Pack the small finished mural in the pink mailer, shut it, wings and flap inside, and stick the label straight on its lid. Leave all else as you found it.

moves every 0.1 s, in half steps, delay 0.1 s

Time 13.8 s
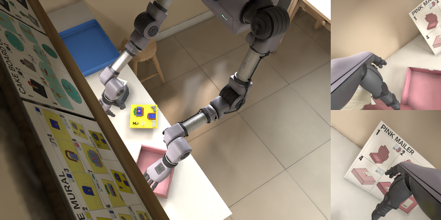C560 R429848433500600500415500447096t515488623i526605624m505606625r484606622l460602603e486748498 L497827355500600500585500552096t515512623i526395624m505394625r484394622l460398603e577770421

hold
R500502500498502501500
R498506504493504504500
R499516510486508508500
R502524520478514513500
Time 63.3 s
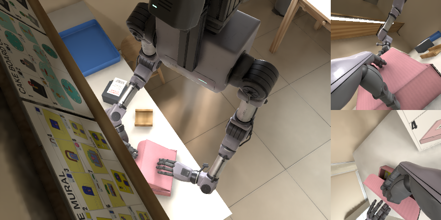C560 R470849385576509436464589471000t512541621i521549625m505551626r489550622l471550609e490781478 L512869379434571526566570474096t515513623i526394624m505393625r484394622l460398603e583785392

R506536503499502498500 L491502508497500490500m500501500
R504538500 L491504505496500489500t500497501
R504538502 L491506505495500487500t501496501
R504536500 L491504505495500487500t501495502
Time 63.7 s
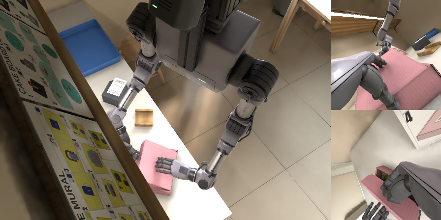C560 R471856386576508435465589470000t512541621i521549625m505551626r489548620l471551609e489782475 L511870380440577524571564471096t515515622i526394624m505394625r484394622l460398603e583784398

R505532501 L491504505496500489500t501494502
R506530499 L492504502496500489500
R506528499 L492504502496500489500t501492503
R504526500 L493504504496500489500
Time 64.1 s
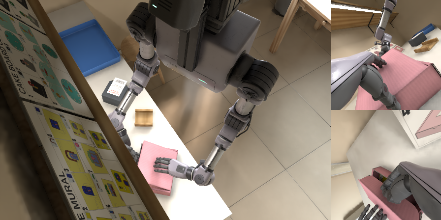C560 R471863386576508435465589470000t512541621i521549625m505551626r489545619l471552609e487783471 L510871381448583521577556469096t515515622i526394624m505394625r484394622l460398603e582784403

R503522501 L493506504496498489500t500491503
R503518501i500502501 L493508504497498490500m500499500
R502514499 L493508504498500492500t500491503
R502508499 L495508503498500492500
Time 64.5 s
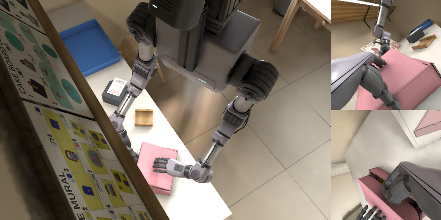C560 R471867386576508435465589470000t512542621i521550625m505551626r489547620l471552609e485783468 L509872381455588518581548468096t515514622i526394624m505393625r484394622l460398603e581783407

R500504500 L495510503t501491503m500501501
R496498500 L497514502499500498500
R488492503 L501516502
R481488507 L503518501t500492502
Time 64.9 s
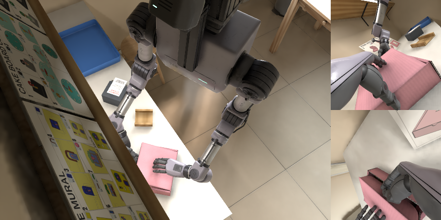C560 R470868387576509435465589471000t512542621i521550626m505551626r489552622l471552609e483784467 L510874381457589516583546468096t516512623i526394624m505390625r484394622l460398603e580783408

R480480509 L504520502m500505501
R483470510500500500500t500502500i500499500 L505520501m500508501
R485462514 L505518501t500497501i500501501m500508502
R488454511 L503518501498502497500m500508502
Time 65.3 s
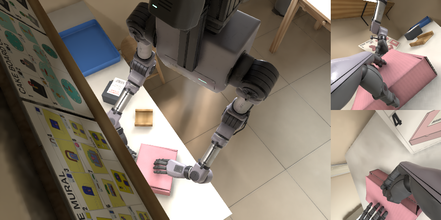C560 R466863389576509435464589471000t512542621i521551626m505552626r489551622l471552609e482783471 L510877381457589517583546468096t516507624i526393624m505390624r484394622l460398603e579784405

R490452510 L503516501498502492500t499500500i500502501m500508502
R490454510 L503514501496500489500t499500500m500508501
R491454512i500498499 L501512502496500489500t499502499m500508501
R493456511t500502499 L501512502496500489500t500504499i500502501
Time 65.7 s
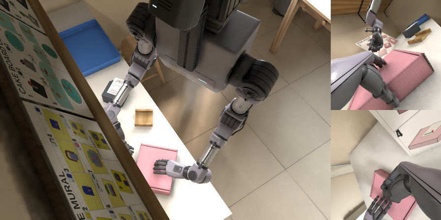C560 R464853391576509435464589471000t512542621i521551626m505552626r489551622l471552609e483781480 L510879381461591515585541467096t515508624i526394624m505393625r484394622l460398603e578784404

R496474505 L501512502497500490500t500504499
Rt500502500 Lm500509502
R498498501
hold
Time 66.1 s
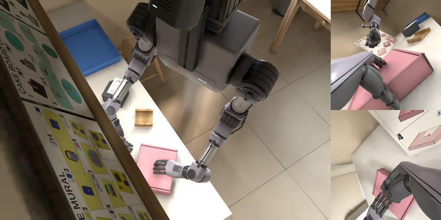C560 R463848392576509435465589471000t512543621i521550625m505552626r489551622l471552609e483779484 L510879381463592514585540466096t515512623i526394624m505392624r484394622l460398603e577783406

R499502510501502497500m500499499 L503508501m500509503
R496518553503512489500t500498500i500502500m500502499r500504500l499504500 L507484500
R493534599507522480500t500489501i501509502m500509501r499508500l498510500 L513460499i500502501m500510503
R494542626510528478500t500484501i501512502m500512501r499513500l497513500 L527452498501502495500m500503501
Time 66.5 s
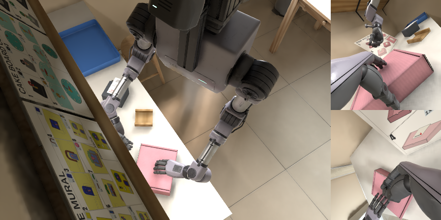C560 R462850399572506431468591474000t512542621i521552625m505554626r489553622l470554609e482778488 L511876380464592514586538466096t515512623i526396625m505399627r484394622l460398603e578783408

R493538627512530477500i501513501m500510500r499511500l498509500 L537460492502504496500i500498500m500495499
R496534625513532479500t501493501l499506500 L533472490502504496500m500493498
R495530623514532480500i500503499r500503500 L520482495502506499500
R495528628516532479500t502500501i500500499 L511490498m500497499
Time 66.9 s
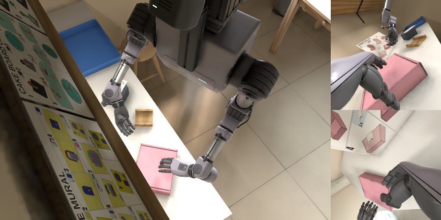C560 R461858426555502417479597489023t512527623i522565627m505565626r488565622l468566609e477769503 L518869379467593516586537464096t515512623i526396625m505395626r484394622l460398603e584782413

R496524616515530482500
R497514574510520490500 L502500499502500499500
R500504523
hold
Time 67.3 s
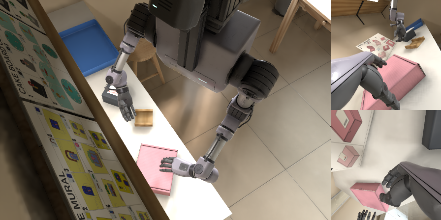C560 R459862445540505408488599500022t514528624i522565626m505565626r488565622l468567609e475762511 L519868380467593517585537463096t515512623i526396625m505394625r484394622l460398603e585782413

Rt501501501
hold
Rm500500499
B496501498
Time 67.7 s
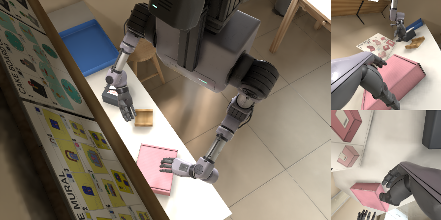C560 R459862445540505408488599500022t515528624i522565626m505565626r488565622l468567609e475762511 L519868379467593517585537463096t515512623i526396625m505394625r484394622l460398603e585782413

B484504494
B469509490
L506502506 B457513486
B453514484
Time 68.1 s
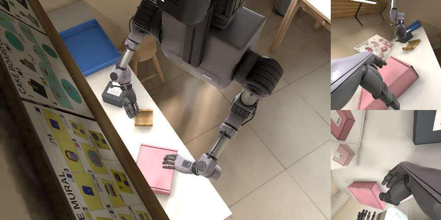C560 R466862452538505408488599500021t515529625i522565626m505565625r488565622l468567609e481762516 L525868385468593518585537461096t515512623i526396625m505394625r484394622l460398603e590782416

B457512485
B468509489
B485505495
hold
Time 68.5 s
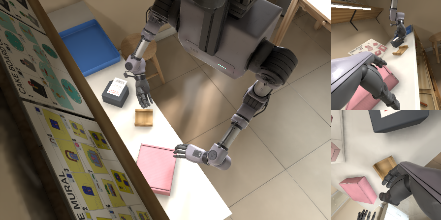C560 R481862467534505406489599501021t515529625i522565626m505565625r488565622l468567609e499762530 L537868398469593519583537458096t515512623i526396625m505394625r484394622l460398603e604782426

hold
hold
hold
hold
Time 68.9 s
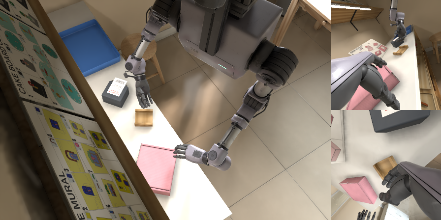C560 R480862466535505406488599501021t515529625i522565626m505565625r488565622l468567609e500762531 L536868397469593519583537458096t515512623i526396625m505394625r484394622l460398603e605782426

hold
R494510545508512493500t500498500i500502500m500502501r500502500l500502500
R486520591515524489500
R483522614519530489500m500502500
R482520612519532489500
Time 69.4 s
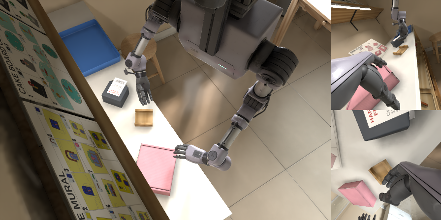C560 R479865475527508404493600507024t515527625i522566626m505566626r487567622l468568609e499760533 L536868397469593519583537458096t515512623i526396625m505394625r484394622l460398603e605782426

R481518606519530489500
R476516606520530491500i500501499
R469512606519534493500
R461510599519534496500
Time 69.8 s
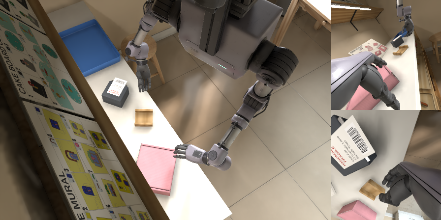C560 R473869499505521402504598522025t515527625i522567626m505567625r487567622l467568609e496756536 L536868397469593519583537458096t515512623i526396625m505394625r484394622l460398603e605782426

R447508596521534500500
R433506583520532502500
R424504576518532503500
R424502565515532505500
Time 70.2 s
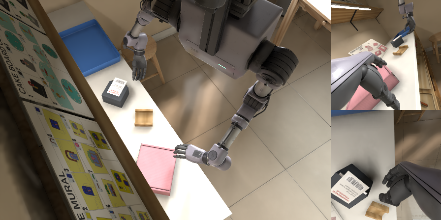C560 R461871519481535408512594533026t515527624i522568625m505567625r487567622l467568609e492754537 L536868397469593519583537458096t515512623i526396625m505394625r484394622l460398603e605782426

R451500540509520504500
R485500514504508502500
R500502500
hold
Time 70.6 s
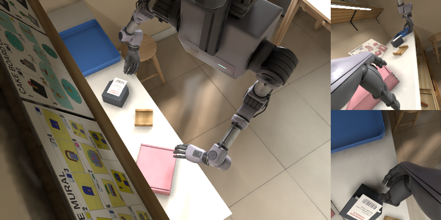C560 R450872528467540415515592538026t515527624i522568625m505567625r487567622l467568609e487755535 L536868397469593519583537458096t515512623i526396625m505394625r484394622l460398603e605782426

R498500497
R490500476
R481500455
R477500449
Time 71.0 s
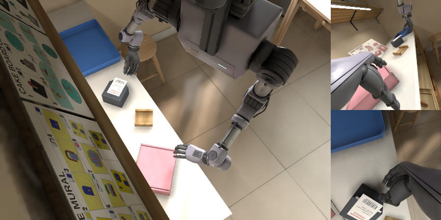C560 R450872526467540415515591538026t515527624i522568625m505567625r487567622l467568609e488754535 L536868397469593519583537458096t515512623i526396625m505394625r484394622l460398603e605782426

R480500449
R484500456
R487500461
R491500477
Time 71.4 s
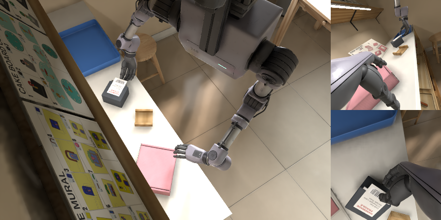C560 R445872516467540415514591538026t515527624i522568625m505567625r487567622l467568609e488753536 L536868397469593519583537458096t515512623i526396625m505394625r484394622l460398603e605782426

hold
hold
Rt500502500m500499500r500498500l500498500
Rt500506500i500497500m500495500r500495500l501495500
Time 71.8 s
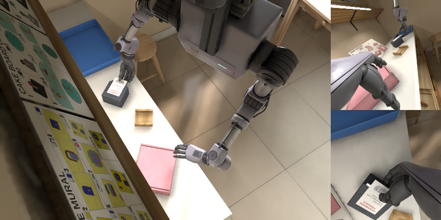C560 R444872513467540415514591538026t515527624i522568625m505567625r487567622l467568609e488753536 L536868397469593519583537458096t515512623i526396625m505394625r484394622l460398603e605782426

Rr500495500
Rt500505500i500496500m500495500r500494500l501495500
Rt500505500i500496500m500495500r501494500l501495500
Rt500505500m500495500r500494500l501495500
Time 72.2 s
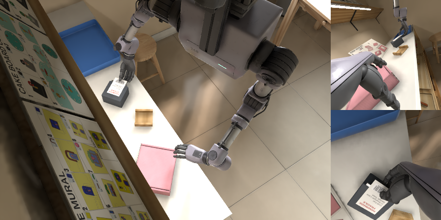C560 R444872513467540415515591538016t515532625i522565625m505562625r488562622l469563609e488753536 L536868397469593519583537458096t515512623i526396625m505394625r484394622l460398603e605782426

Rt500505500i500496500m500495500r501494500l501495500
Rt500505500i500496500m500495500r501494500l501495500
Rt500505500i500496500m500495500r500495500l501495500
Rt500505500i500496500m500495500l501495500
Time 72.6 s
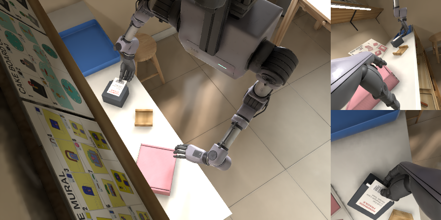C560 R444872513467540415515591538004t515539625i522559625m505555625r489553622l470556609e488753536 L536868397469593519583537458096t515512623i526396625m505394625r484394622l460398603e605782426

Rt500500499i500496501m500496500
Ri500496500m500499499
Ri499494500
Rt501512497i500495498m500497499r500497500l501497500
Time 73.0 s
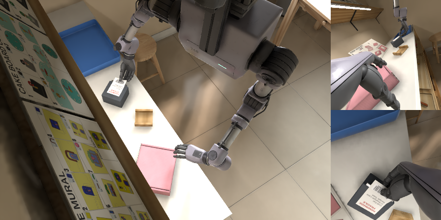C560 R444872513467540415514591538000t514538624i521554626m505553626r489551622l471552609e488753536 L536868397469593519583537458096t515512623i526396625m505394625r484394622l460398603e605782426

Rt504527489i499489494m500492497r500496500
Rt506539479i499482490m500488495
Rt507540476i498480489m500486493
Rt507538477m500486492
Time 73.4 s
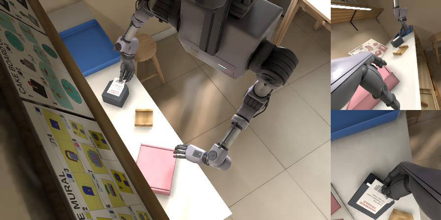C560 R444872513467540415514592537000t514543623i521553625m505553626r489548622l471549609e488753536 L536868397469593519583537458096t515512623i526396625m505394625r484394622l460398603e605782426

Ri498479489
hold
Rt507537478
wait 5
R503490505
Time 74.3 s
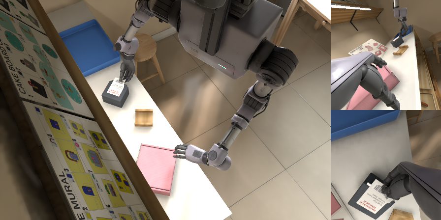C560 R444872513467540415514592537000t514544623i521553625m505553626r489547622l472549609e488753536 L536868397469593519583537458096t515512623i526396625m505394625r484394622l460398603e605782426

R506478510
R511470526m500484491
R516464539500498500500
R510458533497492499500
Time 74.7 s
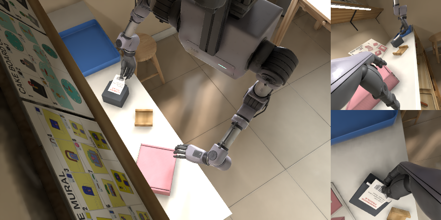C560 R446867516467541415515591538000t514544623i521553625m505553626r489547622l472549609e487749540 L536868397469593519583537458096t515512623i526396625m505394625r484394622l460398603e605782426

R501452518494482497500
R481446476488460495500
R462450430482440497500
R452464401483432498500
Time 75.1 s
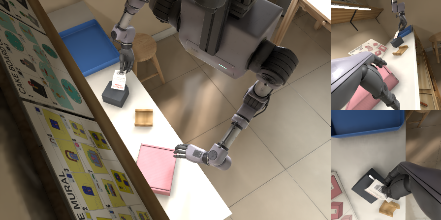C560 R445856515487536407509593535000t514544623i521553625m505553626r489547622l472549609e481739544 L536868397469593519583537458096t515512623i526396625m505394625r484394622l460398603e605782426

R454480393489432502500
R458492395498436504500
R464498405500444504500t508536479m500484490
R476500440502466503500
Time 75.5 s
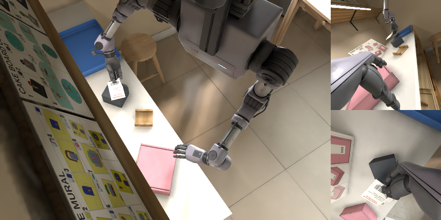C560 R437852493533530410492595529000t514544623i521553625m505553626r489547622l472549609e471743537 L536868397469593519583537458096t515512623i526396625m505394625r484394622l460398603e605782426

hold
hold
hold
hold
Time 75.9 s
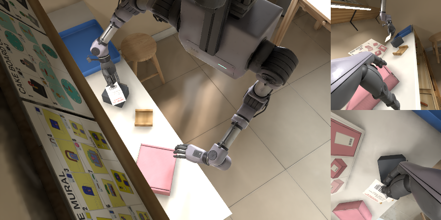C560 R435852488541531414488595529000t514544623i521553625m505553626r489547622l472549609e469747533 L536868397469593519583537458096t515512623i526396625m505394625r484394622l460398603e605782426

B501506505
B501517512
B500530520
B499542528
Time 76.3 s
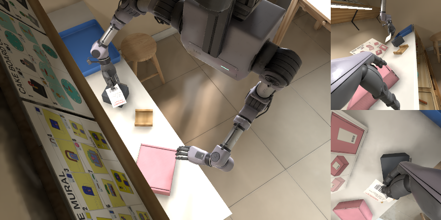C560 R438852483543531415488595529000t514544623i521553625m505553626r489547622l472549609e470747529 L540868393468593518584537460096t515512623i526396625m505394625r484394622l460398603e607782425

R503502498 B499551535
B499559540
B499563543
B499564544
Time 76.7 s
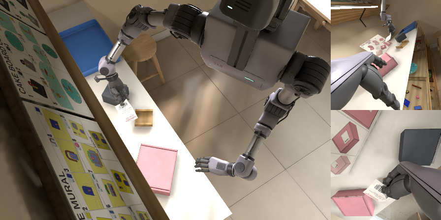C560 R454852456552531420485595527000t514544623i521553625m505553626r489547622l472549609e480747508 L566868378466593515588537470096t515512623i526396625m505394625r484394622l460398603e626782418

B499562543
Rt508535479m500483489 B499560541
B499553537
B499546533
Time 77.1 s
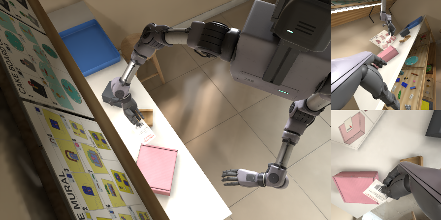C560 R476852427561531427481595525000t514544623i521553625m505553626r489547622l472549609e495747482 L596868364465593510591537481096t515512623i526396625m505394625r484394622l460398603e652782411

B499537526
B500526517
B500512508
hold
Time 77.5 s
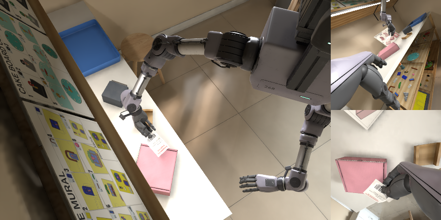C560 R489852413566531432480595524000t515544623i521553625m505553625r489547622l472549609e506747467 L614868359464593508592537487096t515512623i526396625m505394625r484394622l460398603e668782409

hold
hold
hold
hold
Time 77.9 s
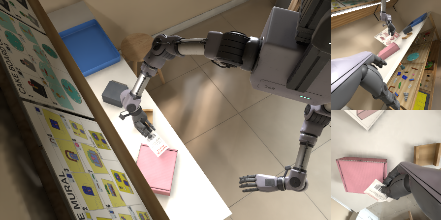C560 R488852413566531432480595524000t515544623i521553625m505553625r489547622l472549609e506747466 L613868359464593508592537487096t515512623i526396625m505394625r484394622l460398603e668782409

R499500494500496500500
R500500461502480503500
R501498426502464508500
R500496405504456511500
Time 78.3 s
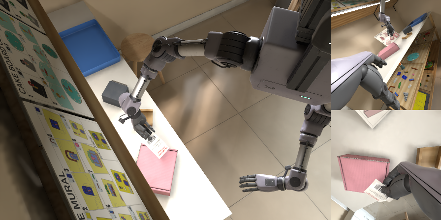C560 R489852408572533439476594522000t515544623i521553625m505553625r489547622l472549609e506749464 L613868359464593508592537488096t515512623i526396625m505394625r484394622l460398603e668782409

R504494403506454515500
R505496405507454517500
R507498408507458519500
R508506414509462523500
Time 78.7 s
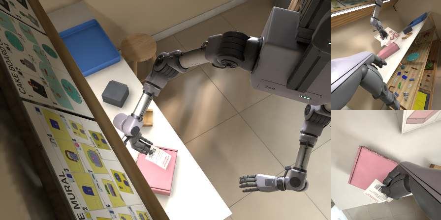C560 R490851389584544467459590516000t515544623i521553625m505553625r489547622l472549609e509759452 L613868359464593508592537487096t515512623i526396625m505394625r484394622l460398603e669782409

R508514430507468524500
R500524461505482516500
R493532488
R490534503
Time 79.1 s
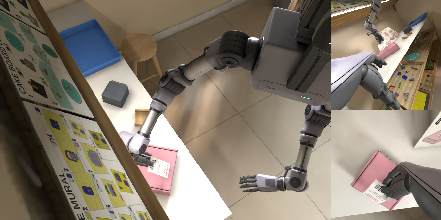C560 R490855378582556485445583510000t515544623i521553625m505553625r489547622l472549609e515769438 L614868359464593508592537487096t515512623i526396625m505394625r484394622l460398603e669782409

R489532504
R485532502
R483532503
R488532503499500503500
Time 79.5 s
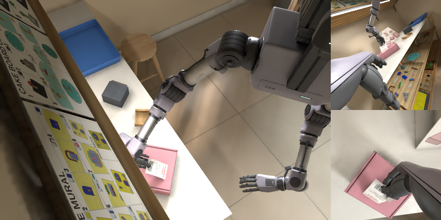C560 R487862378582556485445583510000t515544623i521553625m505553625r489547622l472549609e516771430 L613868359464593508592537487096t515512623i526396625m505394625r484394622l460398603e669782409

R490532503501500506500
R490528503503500510500
R491524501502500511500
R493516500501500509500
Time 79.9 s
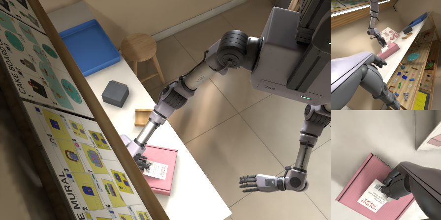C560 R485869379579559486442580511000t515544623i521553625m505553625r489547622l472549609e517772422 L613868359464593508592537487096t515512623i526396625m505394625r484394622l460398603e669782409

Rt507534480i498478488m500483489
hold
hold
hold
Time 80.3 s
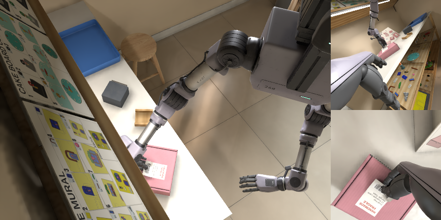C560 R484870379577562486439579511000t515544623i521553625m505552625r489547622l472549609e517772421 L613868359464593508592537487096t515512623i526396625m505394625r484394622l460398603e669782409

R501500502
hold
hold
hold
R504498500504500519500t503519492i499489495m500491495
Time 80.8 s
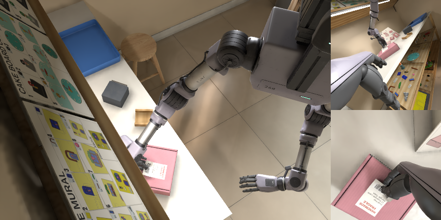C560 R484870379577562486439579511000t515544623i521553625m505552625r489547622l472549609e517772422 L613868359464593508592537487096t515512623i526396625m505394625r484394622l460398603e669782409

R509496499509500539500t500499500i500499500m500499500
R519496501508500546500i500501500m500501500r500501500l500501500
R516494495507500547500
R516496495508500549500t500500499i500501499m500501499r500502500l500502500
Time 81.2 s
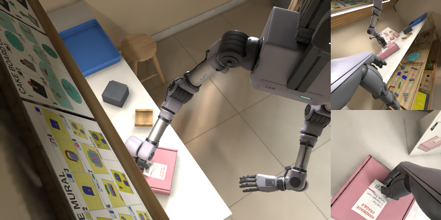C560 R485870379562578489423563514000t515542624i521554625m505554626r489548622l472549609e525776432 L614868359464593508592537487096t515512623i526396625m505394625r484394622l460398603e669782409

R520498495509500548500i500501500r500502500l500502500
R522500494508502546500t500495500i500505500m500504500r500505500l499505500
R520502495506502543500t500489500i501510500m500509499r499510500l498510500
R519502496506500538500t500486501i501515500m500513500r499514500l497513500
